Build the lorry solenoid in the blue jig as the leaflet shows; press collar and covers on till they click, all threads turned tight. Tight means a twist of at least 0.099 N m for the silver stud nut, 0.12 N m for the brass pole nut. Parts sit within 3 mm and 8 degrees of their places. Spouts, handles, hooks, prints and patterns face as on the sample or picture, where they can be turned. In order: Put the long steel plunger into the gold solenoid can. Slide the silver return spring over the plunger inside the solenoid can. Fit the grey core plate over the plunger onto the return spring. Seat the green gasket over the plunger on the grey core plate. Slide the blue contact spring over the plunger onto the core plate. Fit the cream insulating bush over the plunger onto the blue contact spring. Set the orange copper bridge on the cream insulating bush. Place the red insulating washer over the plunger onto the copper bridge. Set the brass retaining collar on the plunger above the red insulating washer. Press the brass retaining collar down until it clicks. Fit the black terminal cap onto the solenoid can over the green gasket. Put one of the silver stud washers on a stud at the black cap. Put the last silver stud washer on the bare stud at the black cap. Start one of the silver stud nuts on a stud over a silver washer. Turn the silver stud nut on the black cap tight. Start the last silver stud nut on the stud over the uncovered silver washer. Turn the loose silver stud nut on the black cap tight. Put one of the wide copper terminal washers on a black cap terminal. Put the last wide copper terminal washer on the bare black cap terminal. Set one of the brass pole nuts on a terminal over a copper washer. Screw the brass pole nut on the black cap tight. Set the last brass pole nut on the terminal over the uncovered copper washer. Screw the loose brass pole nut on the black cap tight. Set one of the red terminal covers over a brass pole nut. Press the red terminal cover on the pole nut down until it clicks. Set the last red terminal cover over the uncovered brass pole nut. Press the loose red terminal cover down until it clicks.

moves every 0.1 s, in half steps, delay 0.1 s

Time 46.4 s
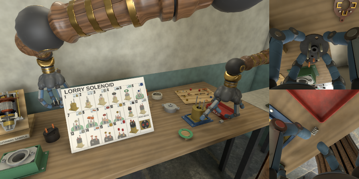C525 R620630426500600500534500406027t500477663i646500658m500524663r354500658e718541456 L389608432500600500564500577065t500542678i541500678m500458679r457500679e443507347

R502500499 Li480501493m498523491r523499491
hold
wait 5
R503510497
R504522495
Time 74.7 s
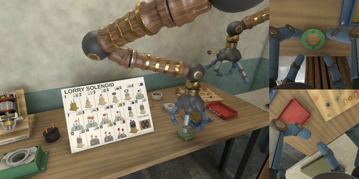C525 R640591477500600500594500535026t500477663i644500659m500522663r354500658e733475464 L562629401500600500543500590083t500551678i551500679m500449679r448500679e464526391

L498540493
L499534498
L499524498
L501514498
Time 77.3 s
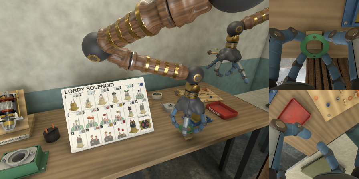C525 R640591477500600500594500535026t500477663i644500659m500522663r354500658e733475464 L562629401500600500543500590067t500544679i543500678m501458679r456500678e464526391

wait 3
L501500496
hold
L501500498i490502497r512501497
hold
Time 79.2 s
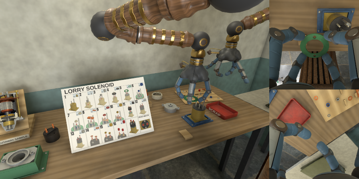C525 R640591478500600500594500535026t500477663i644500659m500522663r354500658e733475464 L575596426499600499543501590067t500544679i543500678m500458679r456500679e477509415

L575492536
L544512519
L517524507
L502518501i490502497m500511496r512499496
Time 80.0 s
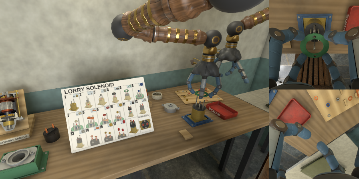C525 R640591477500600500594500535026t500477663i644500659m500522663r354500658e733475464 L589598434499600500543500590066t500544679i543500678m500458679r456501679e488512423

hold
hold
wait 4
Li490502497m501511497
hold
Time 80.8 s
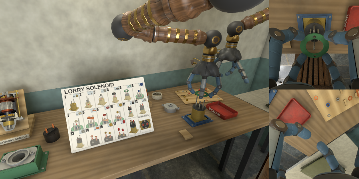C525 R640591477500600500594500535026t500477663i644500659m500522663r354500658e733475464 L589598434500600500543500590066t500544679i543500678m500458679r456501679e488512423

hold
L499502498501500498500
L497506497
L497510497502502499500
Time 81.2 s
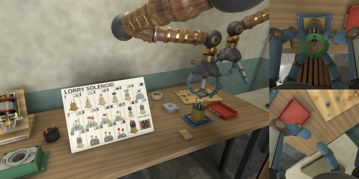C525 R640591477500600500594500535026t500477663i644500659m500522663r354500658e733475464 L589599434500600500543500590067t500544679i543501679m501458679r456500679e487512422

L499510498504502499500m499511496
L499510496502502499500
L499510496
L499510498
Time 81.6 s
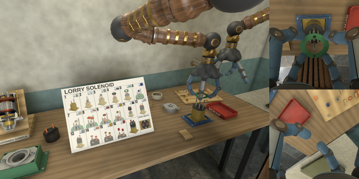C525 R640591477500600500594500535026t500477663i644500659m500522663r354500658e733475464 L589601434501600501544498590066t500544679i543501678m501458679r456500679e487513422

L499510498
L499510498
L499506498
L499504498
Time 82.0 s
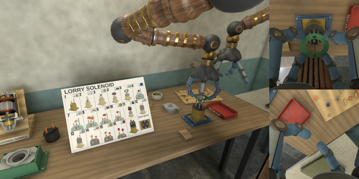C525 R640591477500600500594500535026t500477663i644500659m500522663r354500658e733475464 L589603434501600501544498590066t500544679i543501678m501458679r456500679e487515421

L499504498
L499506498
L499506498
L499506498i489500497m498511497r512501496
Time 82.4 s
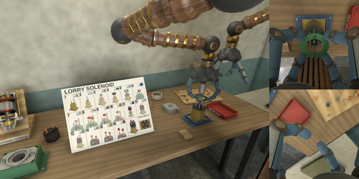C525 R640591477500600500594500535026t500477663i644500659m500522663r354500658e733475464 L589605434501600501544498590066t500544679i543501678m501458679r456500679e487515421

hold
hold
L499510498
L499524498
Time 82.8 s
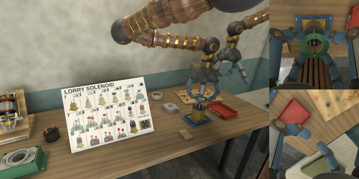C525 R640591477500600500594500535026t500477663i644500659m500522663r354500658e733475464 L589606434501600501544498590066t500544679i543500679m500458679r456501679e487516421

L499532498i490500496m500512496r511499496e500524492
R499498498 L498532499502500499500
L496538501i498499499
L496548499i498500500
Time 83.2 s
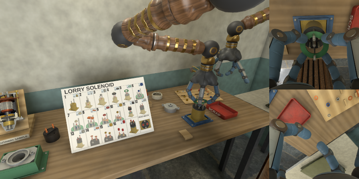C525 R640591477500600500594500535026t500477663i644500659m500522663r354500658e733475464 L589610434502600503544497590058t500536675i534500674m500459679r459500678e487519420

L497554497t500500501
L497558497
L495560494
R498500499 L498500499500500500500
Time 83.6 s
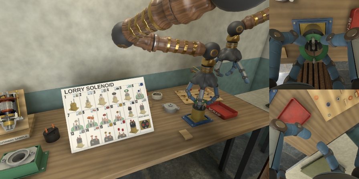C525 R640591477500600500594500535026t500477663i644500659m500522663r354500658e732475464 L589611435501600507545493589053t500533672i533496670m499460679r461499677e488519420

hold
hold
hold
hold
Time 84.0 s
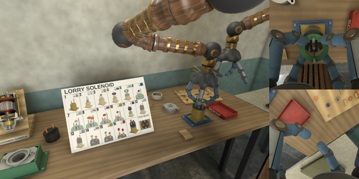C525 R640592478500600500594500535026t500477663i644500659m500522663r354500658e733475464 L589611435500600509545492589054t500534674i532498673m499460679r461500677e488519421

L499502498m501510495
L499500498
L499500498500500500500
hold
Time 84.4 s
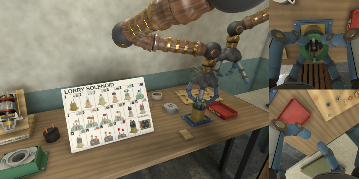C525 R640591477500600500594500535026t500477663i644500659m500522663r354500658e733475464 L589610435500600509545492589054t500534675i532498673m499460679r461500678e488519421

R499498498 L501500498
hold
L499498498500500500500
hold
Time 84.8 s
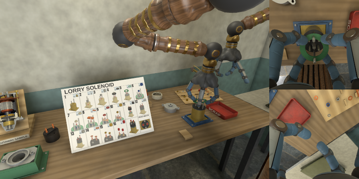C525 R640591477500600500594500535026t500477663i644500659m500522663r354500658e733475464 L589610435499599511545491589054t500535675i532499673m499461679r462500677e489519421

hold
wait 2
Lt500503501i503501502m501506496r504499498
Lt500510503i511501504m501497499r495499500
Lt500517503i519501505m501488500r487499501
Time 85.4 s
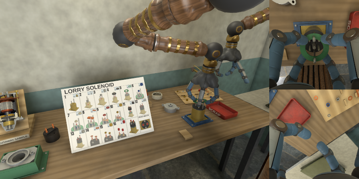C525 R640591477500600500594500535026t500477663i644500659m500522663r354500658e733475464 L589610435499599512545490589055t500536675i532499673m499461678r461500677e489519421

Lt500516502i521501505m501486500r486500501
L499498498t500510501i515500503m501487500r487501501
Lm500493501r494501501
Li503500500m500498500
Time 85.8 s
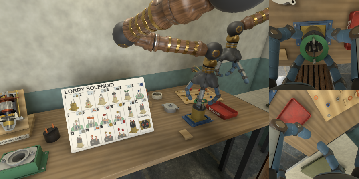C525 R640591477500600500594500535026t500477663i644500659m500522663r354500658e733475464 L589610435499599511545491589087t500553678i552500679m500446679r446500678e489519421

Lm500501500r501500500
L499496498496500499500
L499490498488498497500
L501482498487496496500
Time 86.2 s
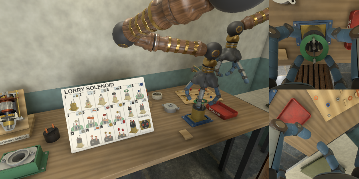C525 R640591477500600500594500535026t500477663i644500659m500522663r354500658e733475464 L589610435500600508545493589088t500554679i554500679m500446679r446500679e488518421

L501476498490496499500
L499478496494496500500
L501482496494498500500
L499488496
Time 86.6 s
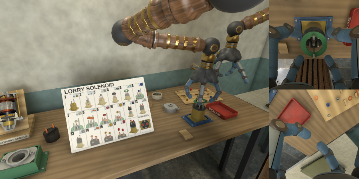C525 R640591477500600500594500535026t500477663i644500659m500522663r354500658e733475464 L589606435500600501542499591088t500554679i554500679m500446679r446500679e488516421

L499494498
hold
hold
L499502498498500499500
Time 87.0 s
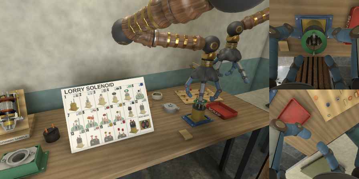C525 R640591477500600500594500535026t500477663i644500659m500522663r354500658e733475464 L589605435500600500542500591088t500554679i554500679m500446679r446500679e488516421

L496512501484500491500t500499500i498500500m500502500r502500500
L495522503470500481500t500495499i493500499m500507499r507500499
L495524503475498480500t500499500i499500500m500501500r501500500
L496518501485498487500t500496499i495500499m500505499r505500499
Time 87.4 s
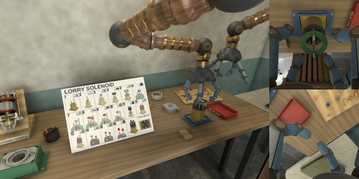C525 R640591477500600500594500535026t500477663i644500659m500522663r354500658e733475464 L589608435510598484542510590081t500551678i550500678m500450678r450500678e484520417

L498512499t500501501i502500501m500498501r498500501
L501506498t500499501i499500501m500502501r502500501
L499504496500500500500t500497501i497500501m500504501r504500501
Lt500495500i495500500m500505500r505500500
